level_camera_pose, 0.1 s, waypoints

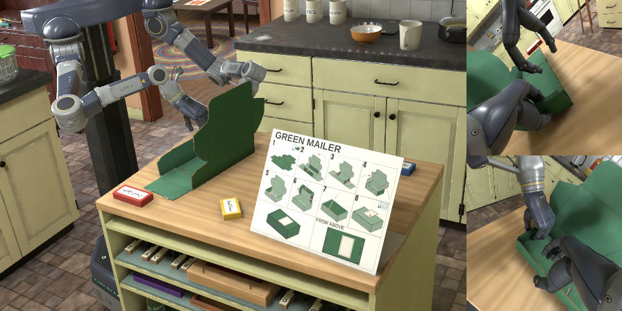R -191 796 1744, 0 98 18, 93 7 -35, 47, tips 15 16 124, 20 78 125, 4 77 125, -12 77 121, -27 80 109. L -83 848 1767, -4 100 -4, 65 6 75, 6, tips 16 -33 124, 20 -53 125, 4 -54 125, -13 -54 122, -27 -54 110. Base. Camera 885, -4 46 89, 100 9 0
R452699686500598518593507465047t500500500i500500500m500500500r500500500l500500500 L479712692496600496565506575006t500500500i500500500m500500500r500500500l500500500 B500500500

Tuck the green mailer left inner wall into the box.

R456697693520598507585486449047l500501500 L479713692496600496565506575000t500494499i500503499m500501500r500501499l501501500
